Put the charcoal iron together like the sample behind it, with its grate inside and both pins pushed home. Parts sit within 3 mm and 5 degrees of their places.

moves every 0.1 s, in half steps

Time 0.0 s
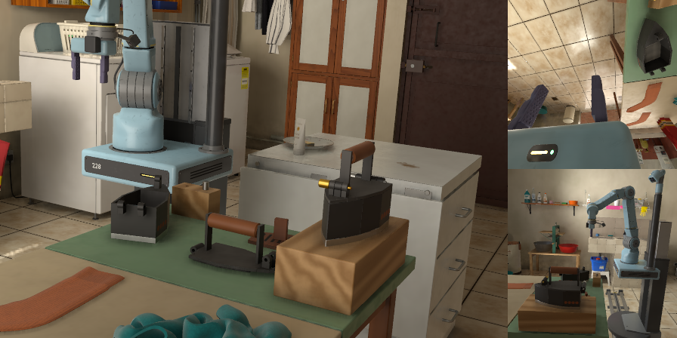C513 R413548651500600501588500453072e418461725

hold
B500502500
B500506500
B500513500
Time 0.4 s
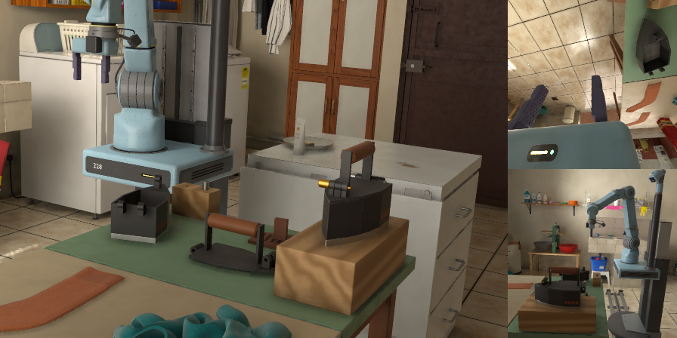C513 R415548651500600501588500453072e419461725

B500520500
B500526500
B501532500
B501537500
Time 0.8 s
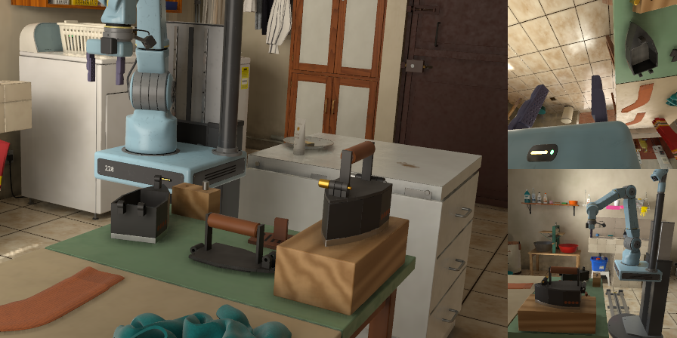C513 R425548645500600501588500453072e428461719

B500542500
B500547500
B500553500
B500557500
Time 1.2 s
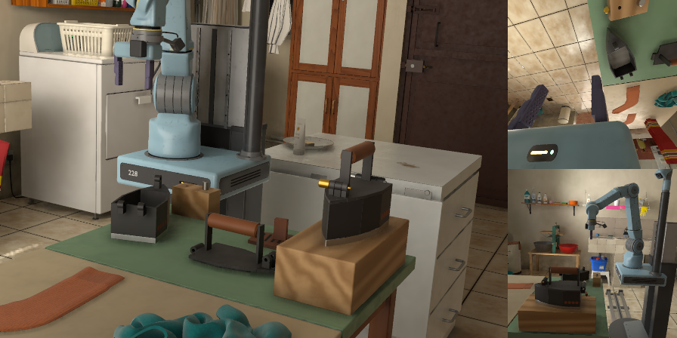C513 R444548635500600501588500453072e446461710

B501560500
B501563500
B500566500
B501567500
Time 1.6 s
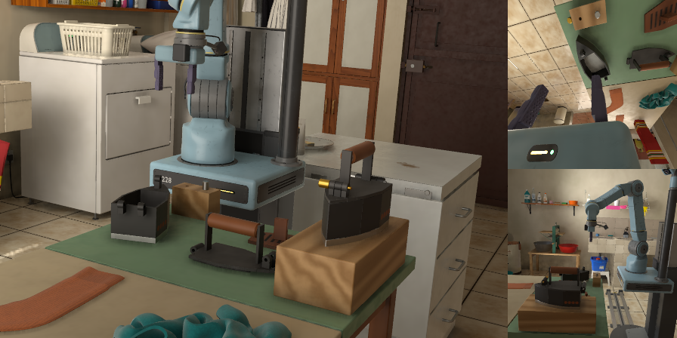C513 R469548621500600501589500453072e471461697

B501569500
B500571500
B500572500
B501570500
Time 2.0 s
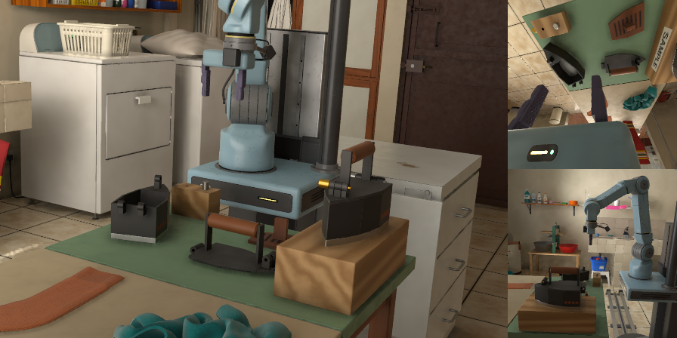C513 R496548607500600501588500453072e497461682

B501570500
B500568500
B501566500
B501564500
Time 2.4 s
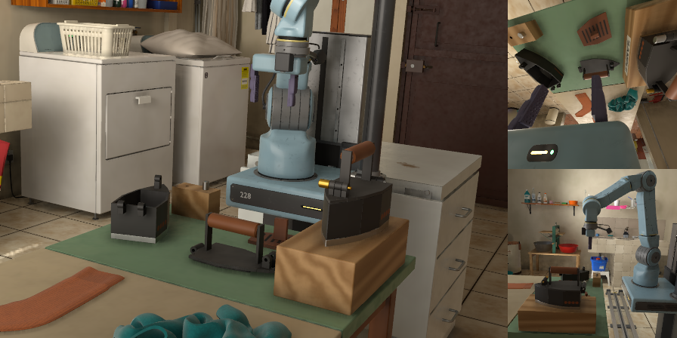C513 R522548592500600501588500453072e524461668

B500561500
B500556500
B501552500
B501548500
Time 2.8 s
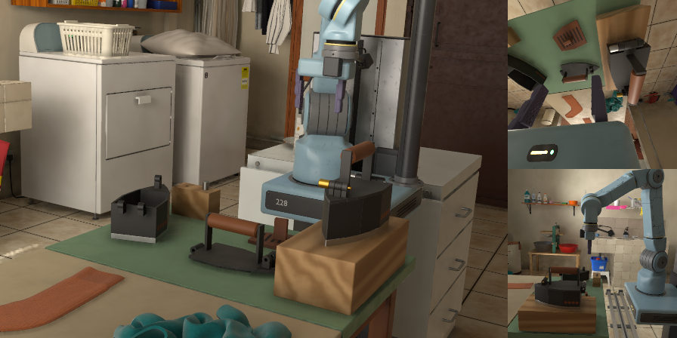C513 R543548581500600501588500453072e546461656

B500543500
B500538500
B500532500
B500526500
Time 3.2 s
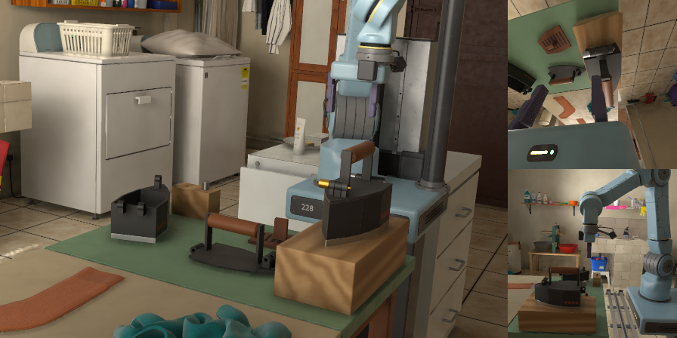C513 R557548573500600501588500453072e561461648

B501520500
B500513500
B499507500
hold
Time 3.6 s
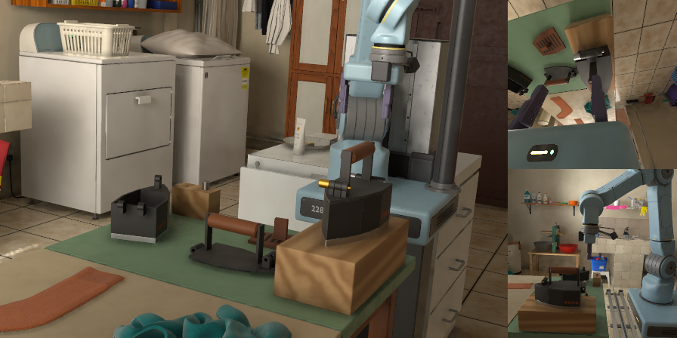C513 R562548571500600501589500453072e566461645

hold
hold
hold
hold
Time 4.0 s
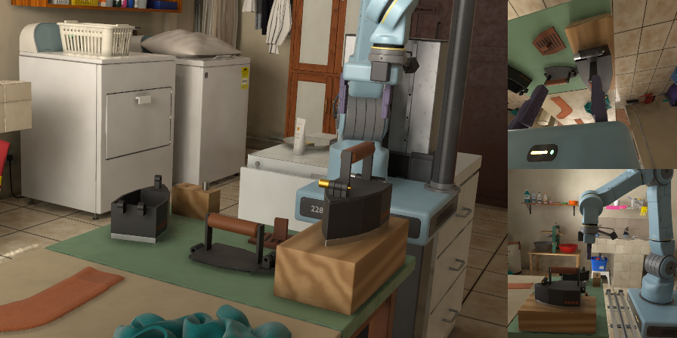C513 R562548571500600501588500453072e566461645

R485500505500498500460
R466500511503496499460
R442504520504492499460
R423510526504490499500
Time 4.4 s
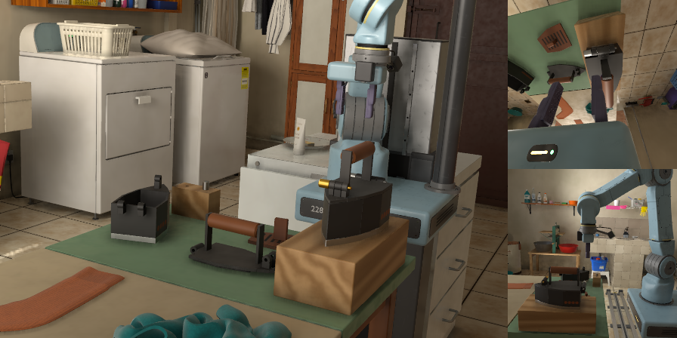C513 R552549574500600503591501457039e565461645

R413520531504488499500
R410530532507486498500
R411540530507488498500
R413544529506488500500
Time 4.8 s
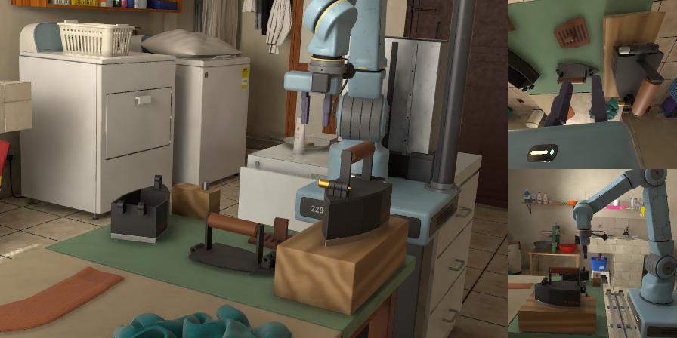C513 R533556581502600507594501466030e561462642

R415548531506486500500
R413548531506486500500
R413548529506488500500
R413548529506488500500
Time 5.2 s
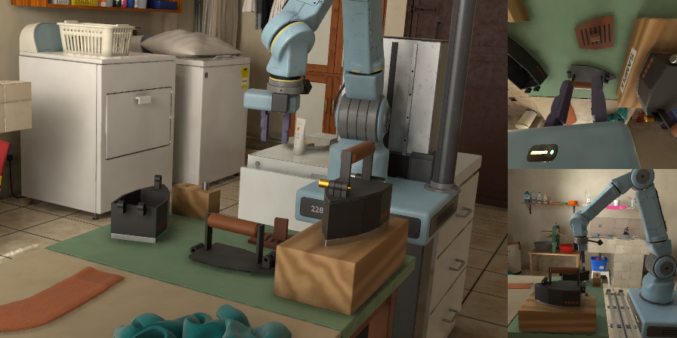C513 R514566587501599512597502476030e553465635

R413548529506488500500
R413548531504488499500
R415548529504488499500
R415546529506486500500
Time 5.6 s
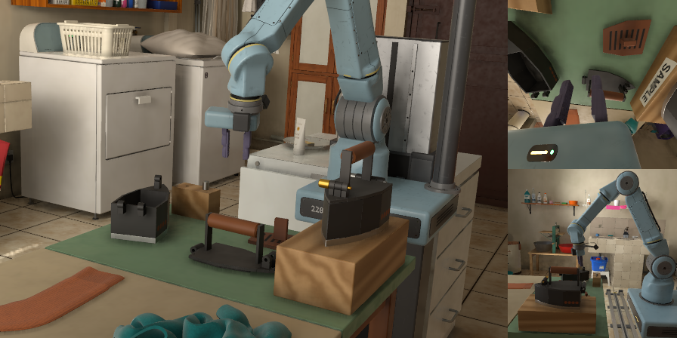C513 R495577593501599516599501486030e541471627

R413548529506486500500
R413548529506488500500
R415548529506488500500
R415548529506488500500
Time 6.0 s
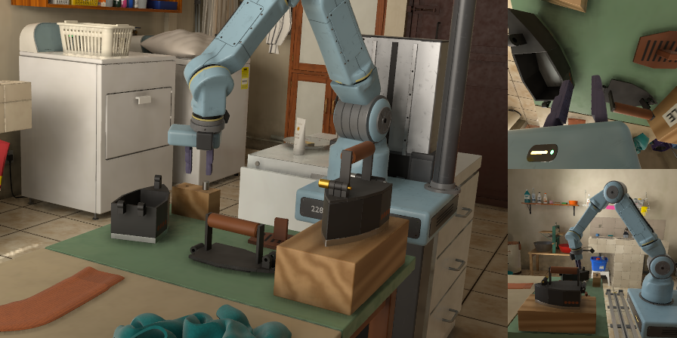C513 R476588600500598521600501496030e527479621

R418546528504488499500
R426540525504488499500
R445530519504492499500
R464520513502494501500
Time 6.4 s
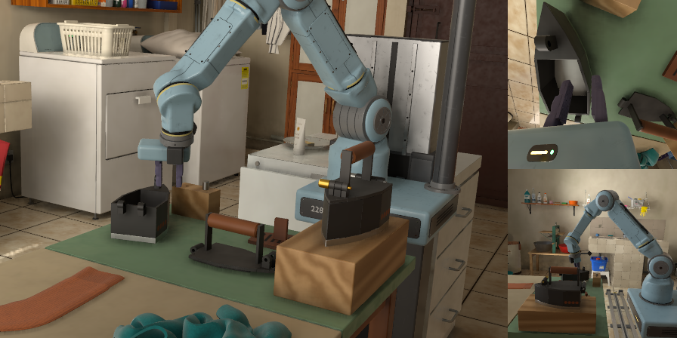C513 R462596605500597525600500503030e515488618

R485508505
hold
hold
R500500500
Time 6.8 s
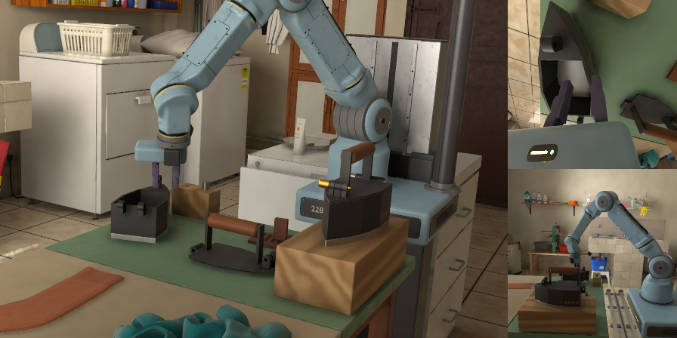C513 R461596605499597524600500504030e513489618

R498504499
R497524497503500499500
R494546492
R494554494501500498500
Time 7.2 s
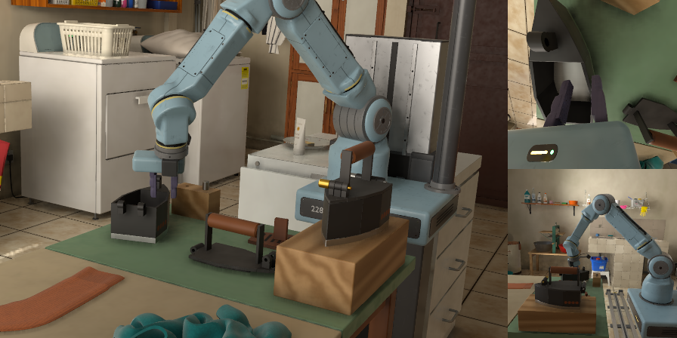C513 R460603604500597525600499504030e511492616

R496550499
R496536501
R496524499
R498510499
